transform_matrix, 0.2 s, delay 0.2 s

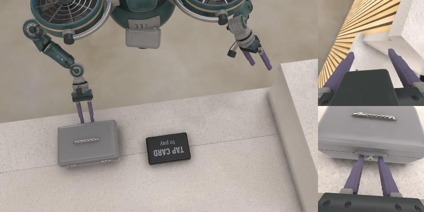R 390 -301 49, 77 0 -64, 0 -100 0, 32. L 294 457 177, 37 50 -78, 67 44 60, 80. Camera 908 -19 1302, -40 3 -92, 13 99 -3
right matrix: 0.643 0.000 0.765 0.390 0.001 -1.000 -0.001 -0.301 0.765 0.002 -0.643 0.049; gripper: 0.032
left matrix: -0.644 0.667 0.374 0.294 0.745 0.438 0.503 0.457 0.172 0.602 -0.780 0.177; gripper: 0.080

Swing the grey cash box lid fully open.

right matrix: 0.644 0.001 0.765 0.392 0.002 -1.000 -0.001 -0.301 0.765 0.002 -0.644 0.072
left matrix: -0.644 0.667 0.374 0.294 0.746 0.438 0.502 0.457 0.171 0.602 -0.780 0.177
